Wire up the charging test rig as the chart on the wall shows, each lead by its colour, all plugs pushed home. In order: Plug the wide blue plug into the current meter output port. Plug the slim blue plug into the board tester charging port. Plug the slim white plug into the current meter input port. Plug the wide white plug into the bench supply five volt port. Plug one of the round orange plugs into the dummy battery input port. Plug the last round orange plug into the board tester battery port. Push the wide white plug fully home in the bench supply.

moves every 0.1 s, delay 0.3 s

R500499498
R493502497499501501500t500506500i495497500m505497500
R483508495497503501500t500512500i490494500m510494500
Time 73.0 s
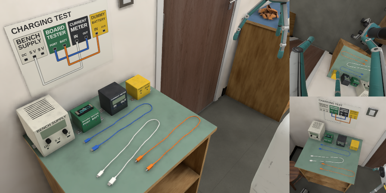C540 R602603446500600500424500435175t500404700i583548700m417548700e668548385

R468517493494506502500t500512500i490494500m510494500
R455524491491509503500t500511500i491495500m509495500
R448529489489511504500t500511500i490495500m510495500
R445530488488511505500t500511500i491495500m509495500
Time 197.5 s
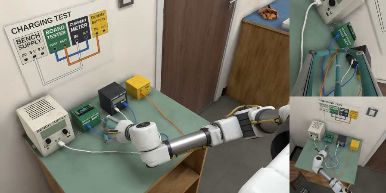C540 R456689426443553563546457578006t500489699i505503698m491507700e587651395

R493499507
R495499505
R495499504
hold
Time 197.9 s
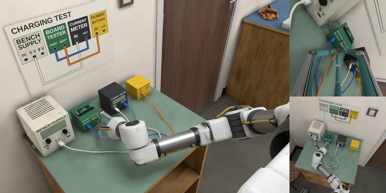C540 R450689431446552566550456575006t500489699i505503698m491507700e579651394

hold
hold
Rt500504498i499499499m505494497
Rt500507498i496497498m508492496
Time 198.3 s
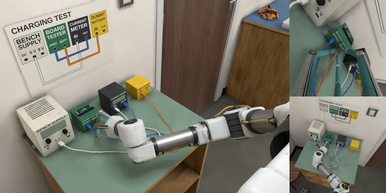C540 R448689433446552566550456575006t500489699i505503698m491507700e577651394

Ri495497498m509492496
Rt500508498
R499498500t500509497i495497498m511490496
Rt500511496i493496497m513489494
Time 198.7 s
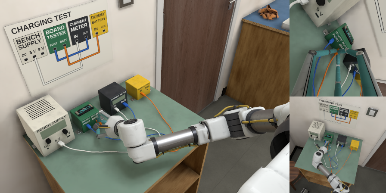C540 R448689433446552566550457575005t500489699i504502697m491507699e577651394

Rt500512495i492496496m514488493
R499499500t500513495i490495495m516487492
R498499500t500515495i489493495m518485491
R498499501t500513495i491495496m515486492
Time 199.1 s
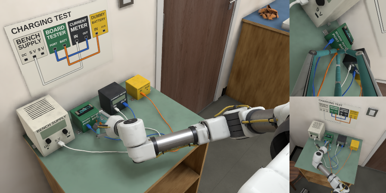C540 R448689433446552566550457575003t500490699i503502697m492507699e577651394

R498499501t500514495i489494495m518485491
R497499502t500516494i488493494m520484490
R497499502
R496500503m520483490
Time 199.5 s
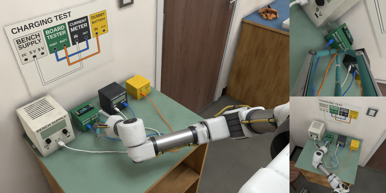C540 R448688433446552566550457575002t500490698i502501696m492507699e577650394

hold
hold
hold
R499499501t500512496i492495497m515487493
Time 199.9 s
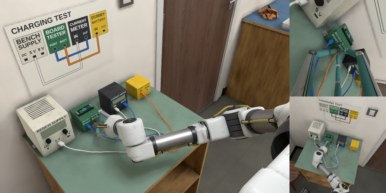C540 R448688433446552566550457575002t500491698i502501696m492507699e577650394

R500499500t500504499i497498499m505496498
R501500499t500499500i501500500m499500500
R502500497501500501500t500499500i501501500m499500500
R505503495505498504500t500499500i502501500m499501500
